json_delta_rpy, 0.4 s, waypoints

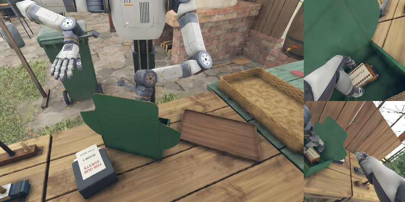R 466 -239 241, 34 4 -94, 93 11 34, 29, tips 56 104 74, 27 143 97, 4 153 102, -18 144 97, -40 122 86. L 602 17 67, 0 0 -100, -97 24 0, 72, tips 15 -3 125, 24 -90 125, 7 -90 125, -10 -40 66, -21 -39 60. Base. Camera 1032 104 605, -75 -4 -66, -3 100 -2

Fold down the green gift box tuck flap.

{"right": {"position": {"x": -0.4, "y": 0.0, "z": -0.2}, "thumb": {"thumb_x": 0.7, "thumb_y": -0.2, "thumb_z": -0.4}, "index": {"index_x": -0.1, "index_y": 0.1, "index_z": -0.1}, "middle": {"middle_x": -0.1, "middle_y": 0.1, "middle_z": -0.1}, "ring": {"ring_x": 0.1, "ring_y": 0.2, "ring_z": -0.2}, "little": {"little_x": -0.2, "little_y": 0.9, "little_z": -0.8}}, "left": {"position": {"x": 0.8, "y": -0.3, "z": 64.0}, "grip": 0.76, "thumb": {"thumb_x": 0.4, "thumb_y": 0.2, "thumb_z": -0.1}, "index": {"index_x": 0.0, "index_y": -0.6, "index_z": 0.0}, "middle": {"middle_x": 0.0, "middle_y": 0.1, "middle_z": 0.0}, "ring": {"ring_x": 0.0, "ring_y": 0.1, "ring_z": 0.0}, "little": {"little_x": 0.5, "little_y": -0.1, "little_z": -0.5}}, "base": {"forward": 0.0, "left": -0.1, "turn_left": 0.0}}
